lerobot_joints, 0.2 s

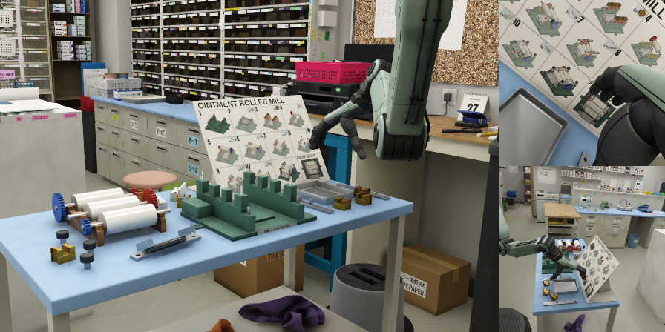R joints 63 17 98 27 -89 -42, 419 -444 121, 0 0 -100, 96 -26 0, 115, tips 19 -32 136, 27 144 136, 5 145 136, -16 148 131. Torso joints 749. Base. Camera -177 960 420, 52 -82 -22, -84 -54 2
{"j1.pos": 63.5, "j2.pos": 17.3, "j3.pos": 98.5, "j4.pos": 26.7, "j5.pos": -89.2, "j6.pos": -42.2, "grip.pos": 100, "thumb_x.pos": 19.3, "thumb_y.pos": -32.1, "thumb_z.pos": 135.7, "index_x.pos": 27.1, "index_y.pos": 143.5, "index_z.pos": 135.7, "middle_x.pos": 5.2, "middle_y.pos": 145.3, "middle_z.pos": 136.1, "ring_x.pos": -16.3, "ring_y.pos": 147.9, "ring_z.pos": 130.9, "t1.pos": 749.0, "forward.pos": 0.0, "left.pos": 0.0, "turn_left.pos": 0.0}

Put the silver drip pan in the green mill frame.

{"j1.pos": 58.7, "j2.pos": 11.4, "j3.pos": 100.8, "j4.pos": 23.2, "j5.pos": -82.9, "j6.pos": -37.3, "grip.pos": 100, "thumb_x.pos": 19.3, "thumb_y.pos": -35.8, "thumb_z.pos": 134.4, "index_x.pos": 27.2, "index_y.pos": 146.8, "index_z.pos": 134.8, "middle_x.pos": 5.5, "middle_y.pos": 147.0, "middle_z.pos": 135.6, "ring_x.pos": -16.4, "ring_y.pos": 147.6, "ring_z.pos": 131.3, "t1.pos": 749.0, "forward.pos": 0.0, "left.pos": 0.0, "turn_left.pos": 0.0}
